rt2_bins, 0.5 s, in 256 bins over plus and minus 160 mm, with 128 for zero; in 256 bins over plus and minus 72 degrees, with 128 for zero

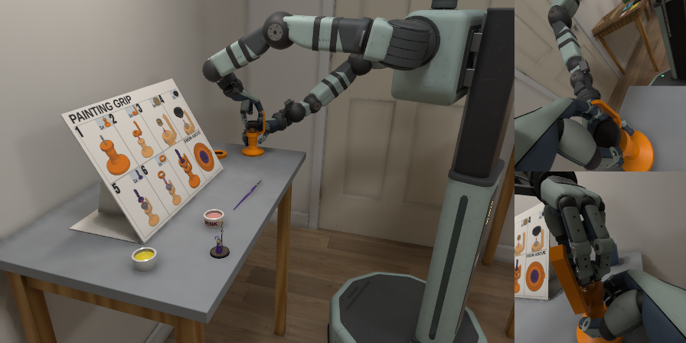R 527 204 846, -27 86 -43, 95 30 1, 37, tips 13 15 104, 18 64 105, 4 64 105, -10 64 102. L 526 208 907, -16 2 -99, 17 98 -1, 40, tips 13 -13 104, 21 -65 105, 6 -66 105, -8 -36 47. Base. Camera -244 1151 1258, 57 -72 -40, -78 -62 0

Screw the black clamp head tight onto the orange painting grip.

0 128 128 128 128 128 128 174 128 133 128 128 123 128 128 123 128 128 122 128 128 128 128 128 128 128 175 128 128 128 128 128 128 128 128 128 128 128 128 128 128 128
